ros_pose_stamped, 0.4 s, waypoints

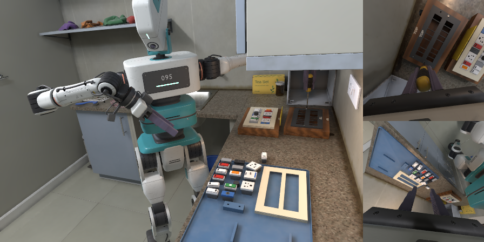R 421 -59 284, 0 67 -75, -100 0 0, 46. L 37 832 178, 1 1 -100, -11 -99 -1, 29. Base. Camera 1238 -209 666, -90 21 -39, 27 96 -11
right_pose: {position: {x: 0.4212, y: -0.0592, z: 0.2838}, orientation: {x: -0.660, y: 0.661, z: 0.253, w: 0.252}}
right_gripper: {position: 0.0455}
left_pose: {position: {x: 0.0366, y: 0.8322, z: 0.1776}, orientation: {x: -0.998, y: 0.055, z: -0.007, w: 0.005}}
left_gripper: {position: 0.0288}
base: {forward: 0.0000, left: 0.0000, turn_left: 0.000}

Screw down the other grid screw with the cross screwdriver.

right_pose: {position: {x: 0.4210, y: -0.0592, z: 0.2840}, orientation: {x: -0.660, y: 0.661, z: 0.253, w: 0.252}}
left_pose: {position: {x: 0.0357, y: 0.8317, z: 0.1711}, orientation: {x: -1.000, y: 0.015, z: -0.007, w: 0.004}}
left_gripper: {position: 0.0001}
